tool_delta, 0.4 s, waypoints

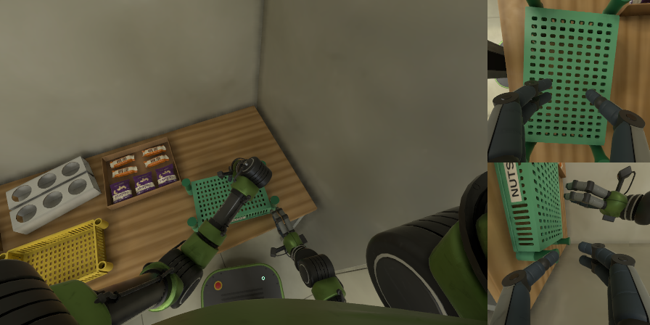R 116 786 240, -40 19 90, -9 -98 17, 29, tips 0 -24 146, 12 23 147, -12 23 147. L -46 798 359, -29 95 -8, -25 1 97, 51, tips 0 34 145, 12 -34 147, -12 -34 147. Base. Camera 937, 0 86 51, 100 0 0

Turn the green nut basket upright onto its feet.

R532469517507527462501t500500500i500501500m500501500 L364441443499498501501t500500500i500500500m500500500 B500500500
